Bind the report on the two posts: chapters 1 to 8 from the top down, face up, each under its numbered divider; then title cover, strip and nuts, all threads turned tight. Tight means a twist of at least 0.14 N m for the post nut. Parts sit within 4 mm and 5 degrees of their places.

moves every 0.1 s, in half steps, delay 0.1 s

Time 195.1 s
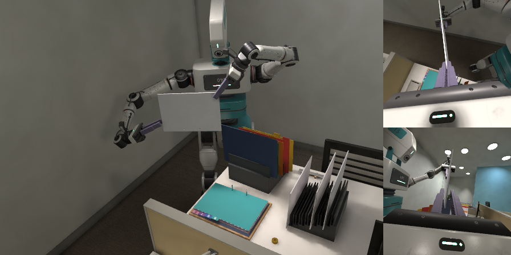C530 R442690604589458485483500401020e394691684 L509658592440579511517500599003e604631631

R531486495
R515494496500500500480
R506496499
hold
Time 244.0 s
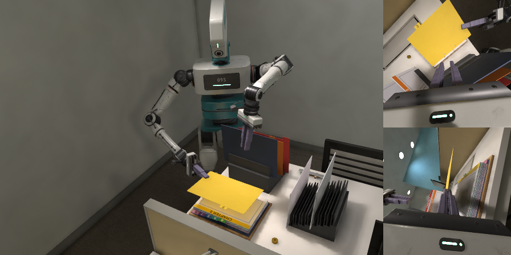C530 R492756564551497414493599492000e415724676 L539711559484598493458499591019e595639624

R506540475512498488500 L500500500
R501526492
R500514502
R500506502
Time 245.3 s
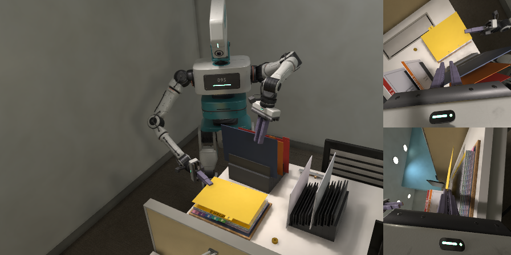C530 R496766564551500414500600500000e421727672 L555700554476596490448496585011e607637627

R504506503e504504499 L591482479498484512500
R502510502e505504497 L593502477498484512500
R500512500e507502497 L592522483498482510500e562532516
R500514500e509502495 L591538489497480506500e567538521
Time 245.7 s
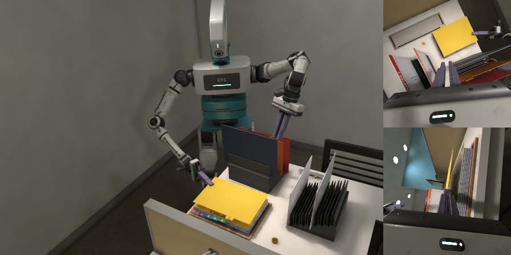C530 R497768565551500414500600500000e422728672 L575695549468594485439491578011e619639631

R500516500e509504495 L586552494496478501500
R500514500e509506495 L579560499494478501500
R500510500e505504497 L575568502494478499500e560538532
Re502502498 L573572502494478497500e552542529
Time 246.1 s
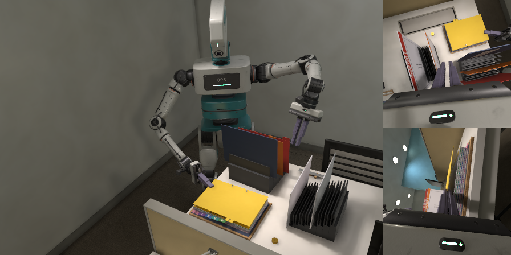C530 R497771565551500414500600500000e423728671 L594706548468592477427492568011e633647637

L558580495496482499500e535538520
L540580490496486499500e519530507
L520556491
L505524495
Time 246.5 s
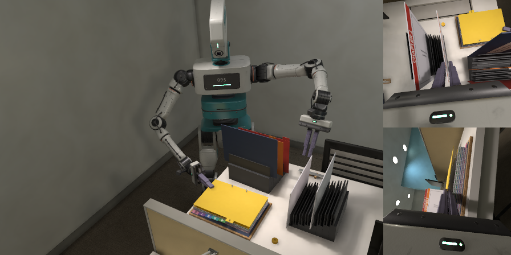C530 R497772565551500414500600500000e424728671 L607723547472591470418494557011e641655641

L498506498500498500500
hold
hold
hold
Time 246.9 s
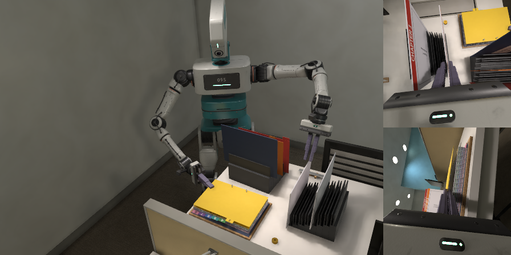C530 R497772565551500414500600500000e424728671 L607726546473591469417494556011e641656640

R500496500497502504500 L493518495
R500494500497502508500 L488538488
R500496500499500508500 L488542486
R500496500499500506500 L490534486
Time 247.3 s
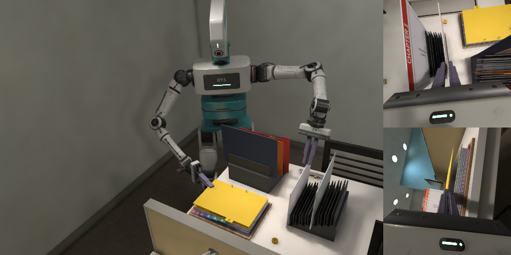C530 R497771565551501414496600499000e423729672 L606732545473591469417494556011e640658639

R500492500499500504500 L493522493
R500494500499500504510 L497512495498500500489
R500498500498500502509 L498506498
hold
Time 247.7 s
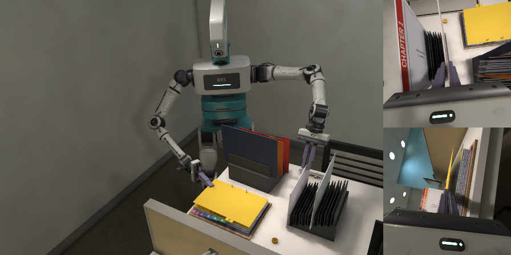C530 R497770565551503414492600499000e422728673 L604736543473591469417495556011e638660636

L500502500
R500500500
hold
hold
R498500502 L500498500
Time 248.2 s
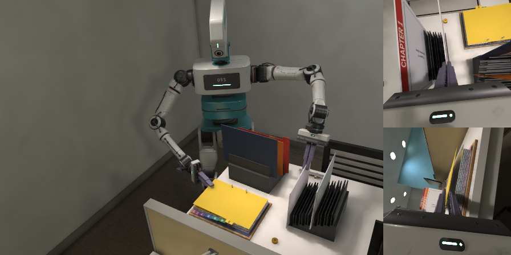C530 R497770565551502414493600498009e422728672 L604736543473591468417495556003e638660636

R494500501 L500488500
R484500501 L502448498
R473498506 L501408496
R452498520 L498388489496500501500
